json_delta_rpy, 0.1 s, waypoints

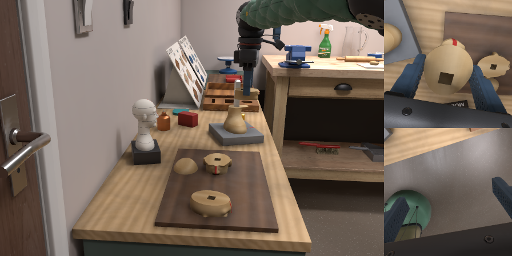R 676 -641 1095, 0 0 -100, 0 -100 0, 110. L 779 -193 973, 0 1 -100, 9 100 1, 57. Camera 785 937 1207, 13 -94 -30, -99 -15 1

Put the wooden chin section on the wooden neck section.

{"right": {"position": {"x": 0.0, "y": 0.1, "z": -0.3}, "rotation": {"roll": 0.0, "pitch": -0.1, "yaw": 0.0}}, "left": {"position": {"x": 11.6, "y": -79.2, "z": 40.0}, "rotation": {"roll": 0.0, "pitch": -0.2, "yaw": 24.0}, "grip": 0.43}}
